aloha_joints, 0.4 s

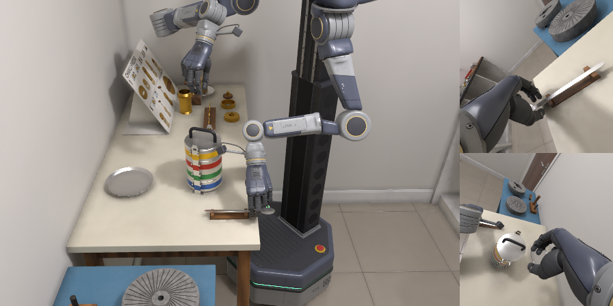R joints 29 75 -78 122 50 -90 60, 403 -18 322, 0 0 -100, 91 42 1, 25, tips 15 26 125, 24 67 126, 7 66 126, -10 40 66, -21 39 60. L joints 74 28 -110 92 -15 -88 91, 417 279 31, -3 10 -99, -59 -81 -6, 21, tips 15 -29 124, 23 -65 125, 6 -66 125, -10 -40 66, -21 -39 59. Torso joints 695. Base. Camera 1047 1002 883, -49 -67 -56, -80 60 -1
[1.289, 0.486, -1.927, 1.605, -0.254, -1.528, 1.596, 0.22, 0.015, -0.029, 0.124, 0.023, -0.065, 0.125, 0.006, -0.066, 0.125, -0.010, -0.040, 0.066, -0.021, -0.039, 0.059, 0.500, 1.311, -1.361, 2.124, 0.866, -1.573, 1.048, 0.26, 0.015, 0.026, 0.125, 0.024, 0.067, 0.126, 0.007, 0.066, 0.126, -0.010, 0.040, 0.066, -0.021, 0.039, 0.060, 0.695, 0.000, 0.000, 0.000]

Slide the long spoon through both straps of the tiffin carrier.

[1.313, 0.496, -1.960, 1.611, -0.251, -1.512, 1.596, 0.15, 0.015, -0.032, 0.124, 0.024, -0.061, 0.125, 0.006, -0.062, 0.125, -0.009, -0.040, 0.066, -0.021, -0.039, 0.060, 0.500, 1.311, -1.361, 2.124, 0.866, -1.572, 1.048, 0.26, 0.015, 0.026, 0.125, 0.024, 0.067, 0.126, 0.006, 0.066, 0.125, -0.010, 0.040, 0.066, -0.021, 0.039, 0.060, 0.695, 0.000, 0.000, 0.000]
